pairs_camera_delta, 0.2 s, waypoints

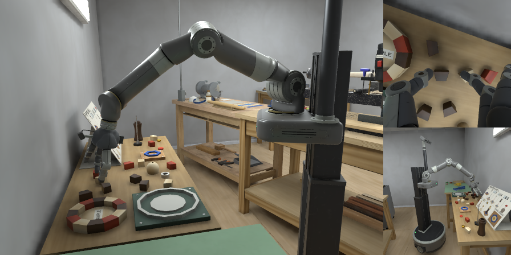R -351 170 1126, -23 96 16, -46 -25 85, 64, tips 0 -45 175, 30 125 157, 0 42 178, -30 124 157. Base. Camera 1366, -2 -97 -22

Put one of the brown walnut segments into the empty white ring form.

position x=+13 y=+6 z=+0 rotation rx=-4.5 ry=-2.2 rz=+7.7 grip=+1 thumb thumb_x=+0 thumb_y=+0 thumb_z=+0 middle middle_x=+0 middle_y=+1 middle_z=+0 ring ring_x=+0 ring_y=+1 ring_z=-1 | base forward=+0 left=+0 turn_left=+0.0
